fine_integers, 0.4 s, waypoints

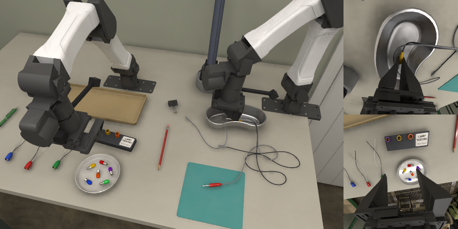R 398 -295 116, -8 2 -100, 1 100 2, 75. L 167 115 17, 0 -7 -100, 100 4 0, 9. Camera 807 43 705, -66 -16 -74, -22 98 -1
39771,-29463,11585,-201,-30577,-295,7500,16736,11462,1718,21436,22261,-708,852

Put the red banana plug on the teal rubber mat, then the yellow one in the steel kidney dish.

39772,-29453,11584,-198,-30577,-295,7500,16819,11389,1610,21420,22205,-761,0
